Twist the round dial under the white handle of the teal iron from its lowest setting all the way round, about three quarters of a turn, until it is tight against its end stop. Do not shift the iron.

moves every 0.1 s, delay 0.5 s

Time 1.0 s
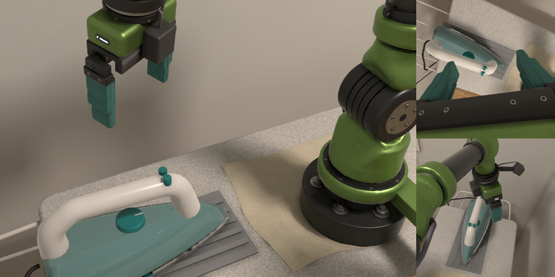C540 R477584371486598515554495584094e559514382

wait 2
R500503497501501499500
R501507494503503498500
R502511490505504498500
R502514486507506498500
R503517482509507498500
R504518480511508499500
R505519478513509502500e482504477
R507520475515509505500e484506471
R508520472517508508500e486508466
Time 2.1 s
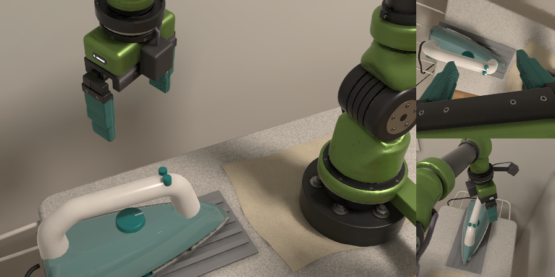C540 R478589367491597523559487580094e554515380

R508517473517507511500e490509464
R509514473516506514500e495511463
R509512473515504517500e500512463
R509510474513502519500e505512465
R509508475511501520500e509512468
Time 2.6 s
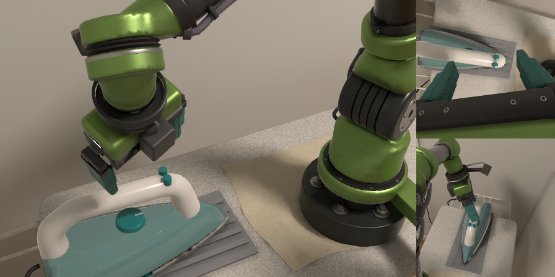C540 R481599354491587548572472564094e545517367

R509506477508500519500e511512472
R508504480506499517500e512511477
R507502483504498515500e512509482
R506501487503498511500
R503501492501499507500
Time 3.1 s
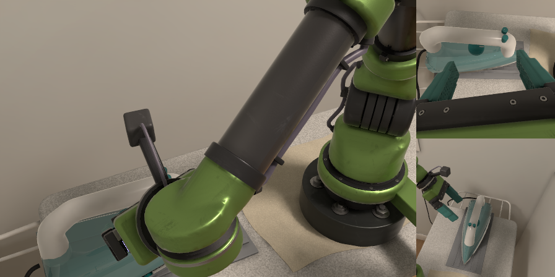C540 R486605340470565570583482552094e546524347

R501500496500499503500
hold
hold
R498506506504499502460
R496513512508497505460e493507491
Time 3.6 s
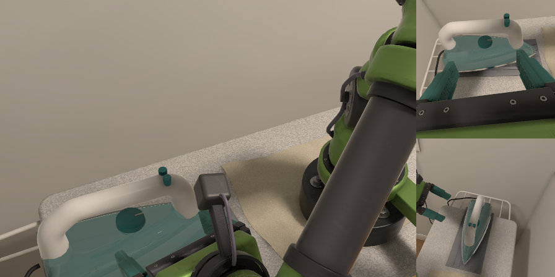C540 R489606332454550573584500554094e551528338

R494518517511494508460e488510489
R493519520512493509460e490513485
R492518521513491509472e493516483
R492516521512490510500e491517483
R491514521511489510500e493518483
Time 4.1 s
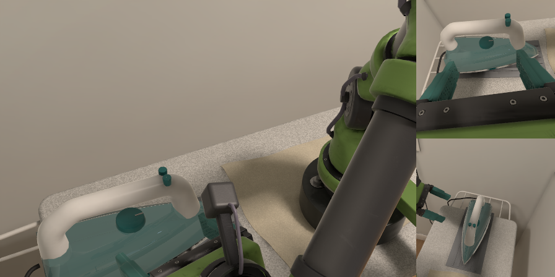C540 R488609334450544575583500556092e550530336

R489511520510489510500e496519482
R488508517509488509500
R487505516507488507500
R486502515504490505500
R486501513502493502500
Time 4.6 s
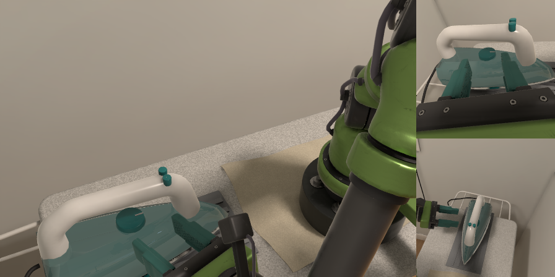C540 R484618345432516571572500569049e546538327

R487501511501496501500
R489501508500497500489
R493500505
hold
R499499500
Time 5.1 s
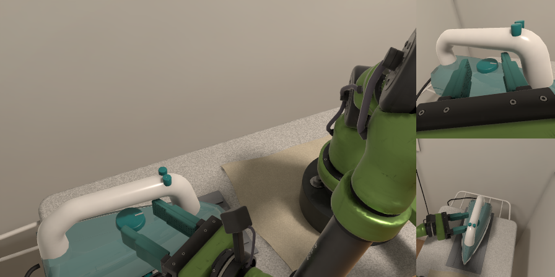C540 R476621354418500558558500582049e544545321

hold
R500500500500505500500
R500500500500511500500
R499500500499515500500
R499499500499517499500
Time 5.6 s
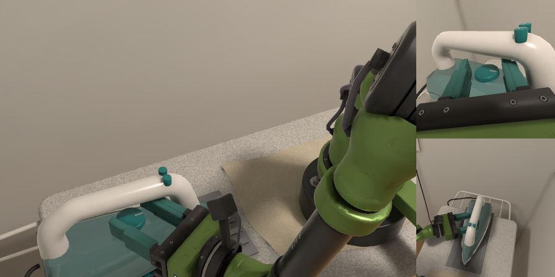C540 R473621356417500555555500583040e542546322

R499500500499518499500
R499500500498518499500
R499500500498517499500
R499500500498517499500
R499500500499517499500
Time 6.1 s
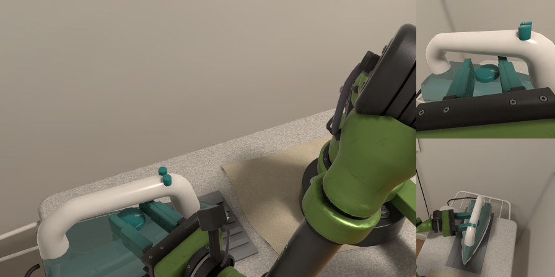C540 R473621356430501572572500570040e539547322

R499500500498517500500
R499500500498517500500
R499500501498518500500
R499500501498518500500
R499500501499517500500
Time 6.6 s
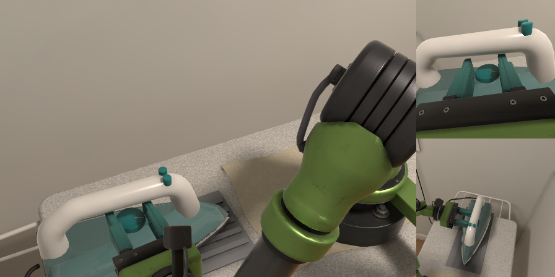C540 R474621356459505591591499541040e533551321

R499499501499517500500
R499500501498517501500
R499500501498516501500
R499500501499515501500
R500500501499512501500
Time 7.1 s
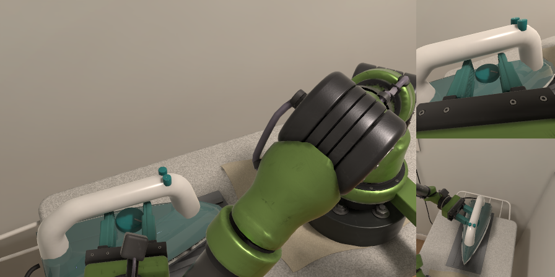C540 R474621357493508599600499507040e526558320

R500500501499507501509
R500500501500503501500
hold
R499500501500500500500
hold
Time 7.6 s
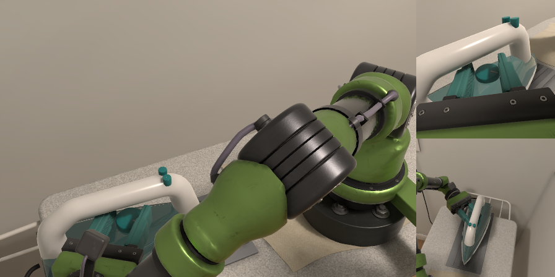C540 R474621357523511597597500477040e518565321

R500500500
hold
hold
hold
R500500500501493500500
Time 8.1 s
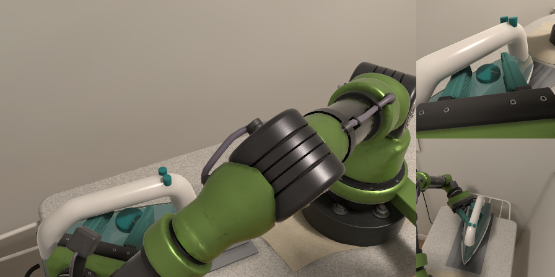C540 R474621357526512596597500474049e517566322

R500499500502486500500
R500499500502483500500
R499500500502482500500
R499500499502482500500
R499500499502482500500
R499500499501482500500
R500500500501482500500
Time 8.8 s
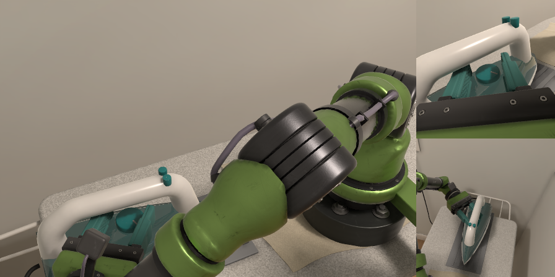C540 R474621357512510599599500488049e522562321

R500501499502482500500e512486503
R499500499502481501500
R499500500501482501500
R500500500501482501500
R500500499502482501500
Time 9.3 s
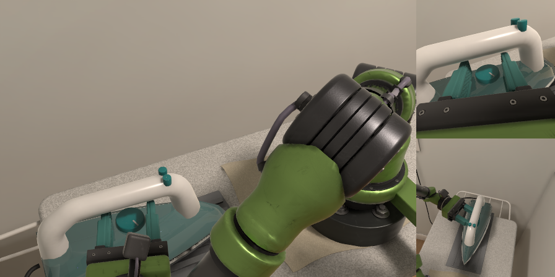C540 R474621357478507597598500522049e530554320

R500500499502482501500
R499500500502482501500
R499499500501482501500
R499500499501484501500
R500500499501486501489
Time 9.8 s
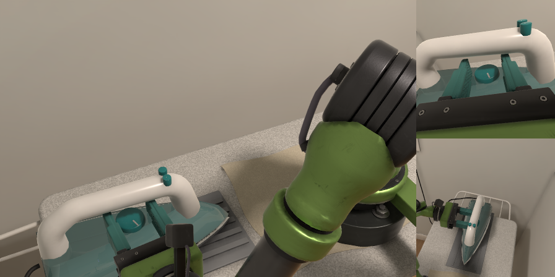C540 R474621357446504584584500554049e537548321

R500500499501490500500
R500500500500494500500
hold
R500500501500501500500
R500500500500506500500
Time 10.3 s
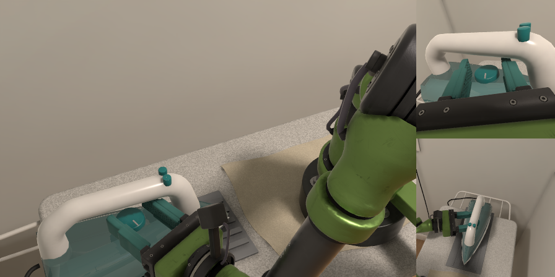C540 R473621356422500563563500578049e542546321

R500500500500511500500
R499500500499515499500
R499500500499517499500
R499500500499518499500
R499500500498518499500
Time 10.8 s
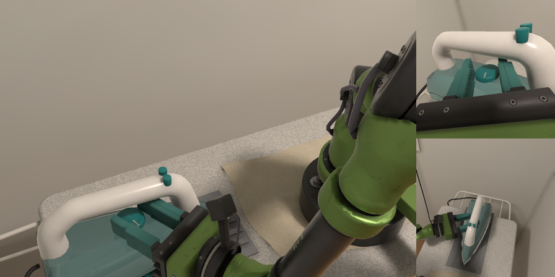C540 R473621356418500557557500582040e543546321

R499500500498517499500
R499500500498517499500
R499500500498517499500
R499500500498517500500
R499500500498517500500
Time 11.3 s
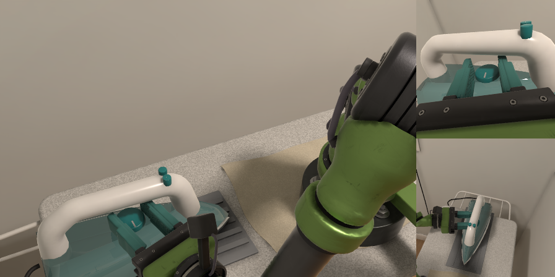C540 R473621356440502580580500560040e538549321

R499500501498517500500
R499500501498517500500
R499500501498517501500
R499500501498517501500
R499500501498517500500
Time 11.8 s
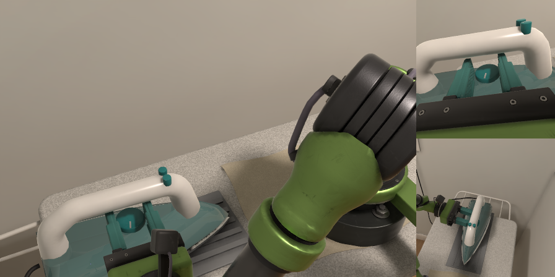C540 R474621356470506595595500530040e531554320

R499500501498517500500
R499500501499516501500
R500500501499511501500
R500500500499507501509
hold
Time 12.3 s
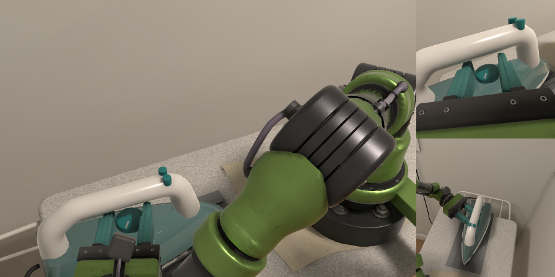C540 R474621357503509600600500497040e523561320

hold
hold
hold
hold
hold
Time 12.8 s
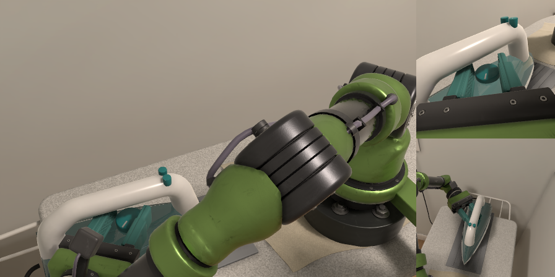C540 R474621357525512596597499474040e518566321

hold
R500500501501494500500
R500500501502487500500
R500500500502483500500
R499499499501482500500
R499500499501481500500
R499500500502481500500
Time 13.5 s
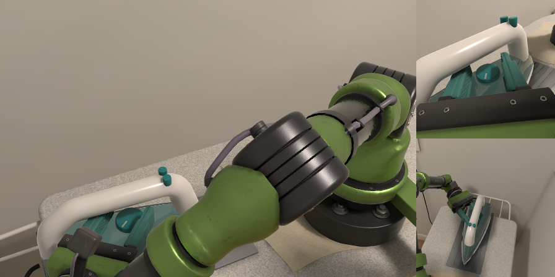C540 R474621357524512596597500476049e519565321

R499500500502482500500
R499500499502482500500
R500500499502482500500
R500500499501482501500e511487503
R499500499501482501500
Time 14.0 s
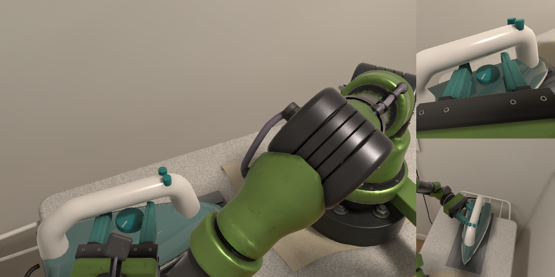C540 R474621357492509599600500509049e528557320

R499500500502482501500
R500500500502482501500
R500500499501482501500
R500500499501482501500
R499500500502483501500
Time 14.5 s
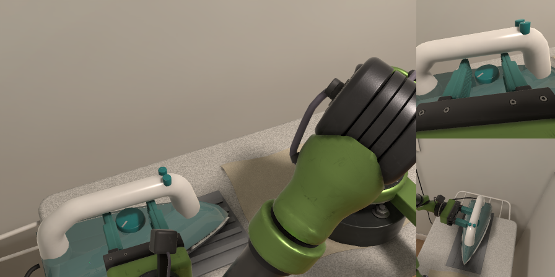C540 R474621357458505591591500542049e535551321

R499500500501484501500
R500500499501485501489
R500500499501490501500
R500500500500495500500
hold
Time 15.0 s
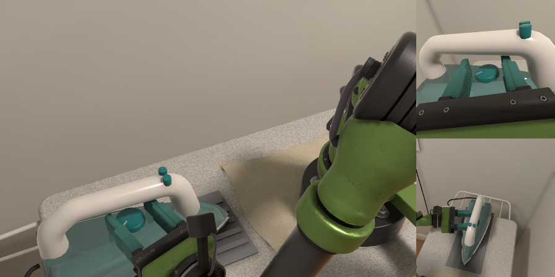C540 R473621356430502571571500570049e542547321

hold
R500500500500506500500
R499500500500511500500
R499500500500515499500
R499500500499517499500
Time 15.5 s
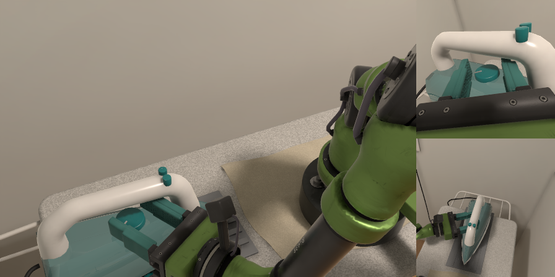C540 R473621356418500557557500582045e544547320

R499500500498518499500
R499500500498518499500
R499500500498517499500
R499500500498517499500
R499500500498517499500
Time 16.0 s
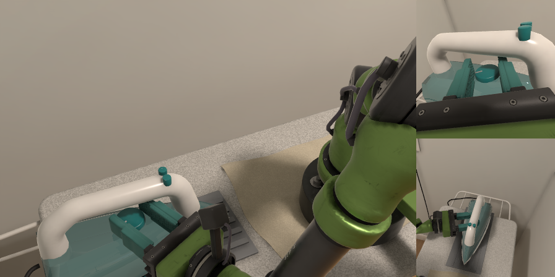C540 R473621356429501570570500571040e541548320

R499500500498517500500
R499500501498517500500
R499500501498517500500
R499500501498518500500
R499500501498518500500
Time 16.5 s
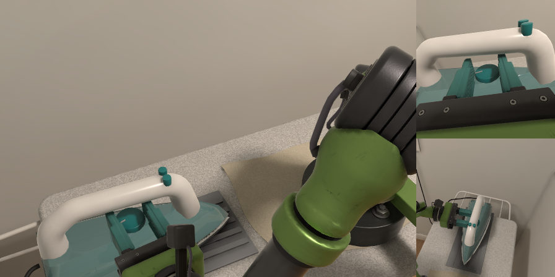C540 R473621356457505590590500543040e535552320

R499500501498517500500
R499500501498517501500
R499500501498516501500
R499500501499515501500
R500500501499512501500
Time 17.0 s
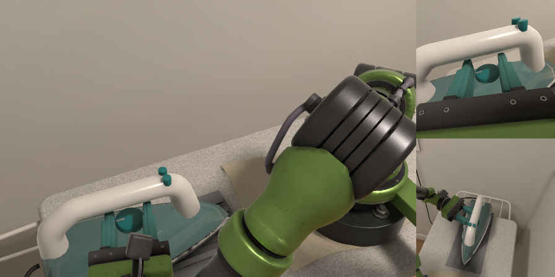C540 R474621357490508599599500510040e527559319

R500500501499507501509
R500500500499503501500
hold
hold
R500500500500500500500
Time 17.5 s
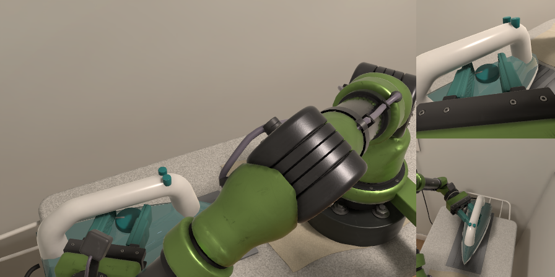C540 R474621357521511597598500479040e519566320

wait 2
R500499501501493500500
R500499500502486500500
R499500499502483500500
R499500500502483500500
R499500500502482500500
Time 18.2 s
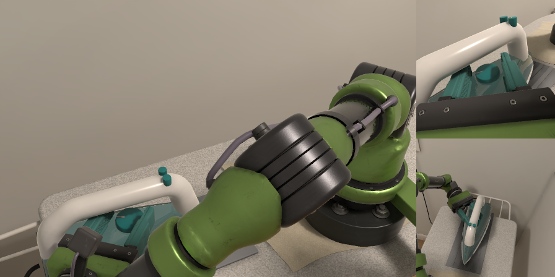C540 R474621357525512596597500475049e519566321

R499500499502482500500
R499500499501482500500
R500501500501482500500
R500500500502482500500
R499500499502482500500
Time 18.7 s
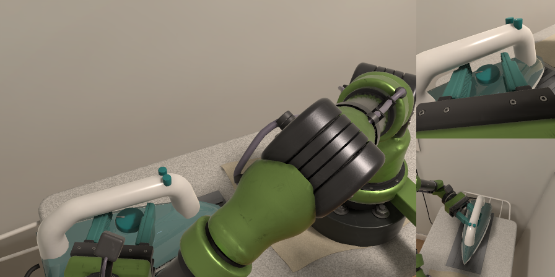C540 R474621357499509600600500501049e527559319

R499500499501483501500
R500500499501483501500
R500500499502482501500e511491503
R499500500502482501500
R499500500502482501500
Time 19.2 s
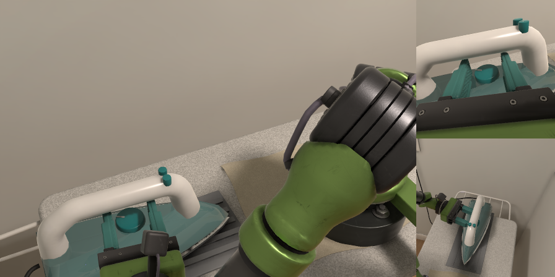C540 R474621357465506594594500535049e535553319

R500500500501483501497
R500500499501484501500
R500500499501485501500
R500500500500490501500
R499500500500495500497e498497503
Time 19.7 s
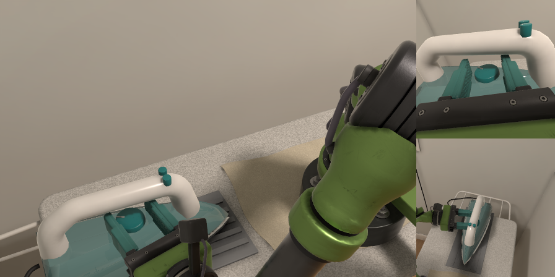C540 R473621356436502577577500564049e542548320

Re496498503
R500499500500500500497
R500500499500505500500
R500500500500511500497
R499500500499515499500
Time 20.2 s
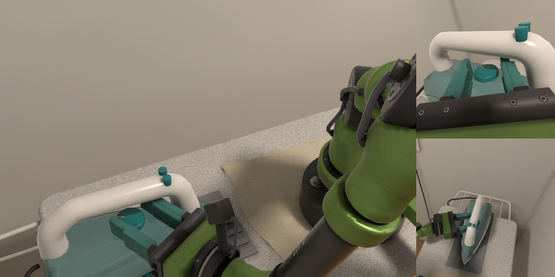C540 R473621356419500559559500581043e545547320

R499500500499517499500
R499500500499517499500
R499500500498517499500
R499500500498517499500
R499500500498517499500
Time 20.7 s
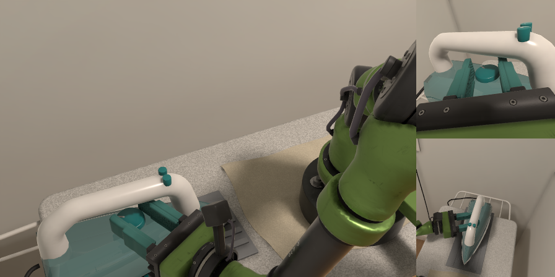C540 R473621356425500566566500575040e542547320

R499500501498517499500
R499500501498517500500
R499500501498517500500
R499500501498517500500
R499500501498517500500
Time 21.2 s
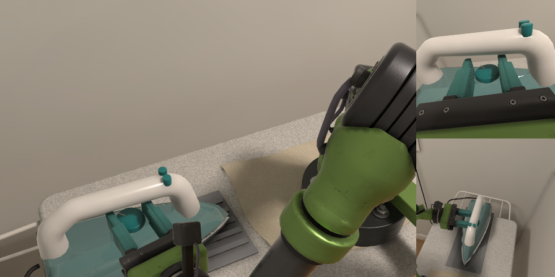C540 R473621356452504587588500548040e536551320

R499500501498517500500
R499500501498517501500
R499500501499517501500
R499500501499516501500
R499500501498515501500
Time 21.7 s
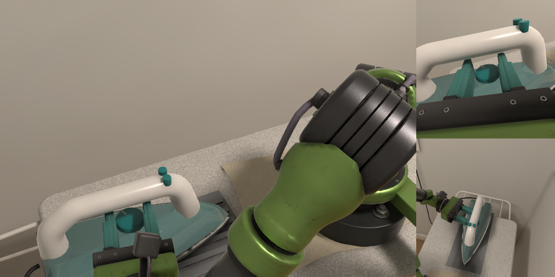C540 R474621356484508598599499517040e529557319

R500500501498511501500
R500500500499507501509
hold
hold
hold
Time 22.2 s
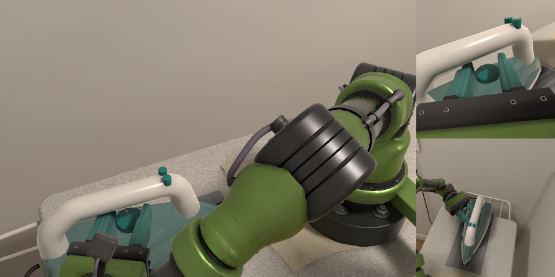C540 R474621357516511598599499484039e520565320

hold
hold
R499500495500499500500
R498500488500496500500
R497500482499493500500
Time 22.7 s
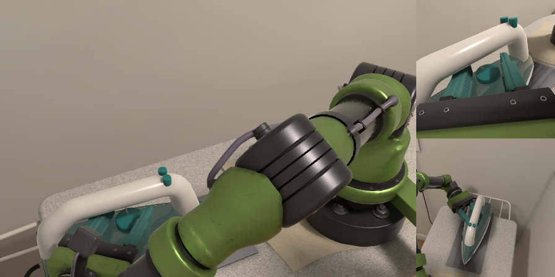C540 R474621357525512596597500475049e519567320

R498499478498491500500
R500498474495489501500
R502496471492488501540
R504492469489488501540
R506488469487489501540
R508484470485490500540
